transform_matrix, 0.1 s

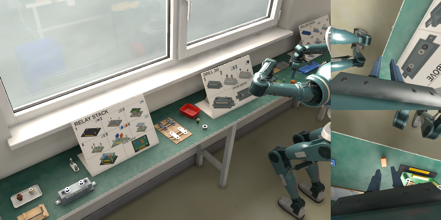R 408 -191 66, 0 0 -100, -48 88 0, 28. L 345 225 120, 1 0 -100, 99 16 1, 24. Base. Camera -602 1675 1229, 64 -46 -61, -58 -81 0
right matrix: -0.878 -0.479 0.004 0.408 -0.479 0.878 0.005 -0.191 -0.005 0.002 -1.000 0.066; gripper: 0.028
left matrix: -0.155 0.988 0.012 0.345 0.988 0.155 -0.003 0.225 -0.005 0.011 -1.000 0.120; gripper: 0.024
base: 0.000 0.000 0.000

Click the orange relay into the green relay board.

right matrix: -0.878 -0.478 0.004 0.408 -0.478 0.879 0.005 -0.191 -0.006 0.002 -1.000 0.066
left matrix: -0.469 0.883 0.001 0.323 0.883 0.469 -0.003 0.277 -0.003 -0.001 -1.000 0.125
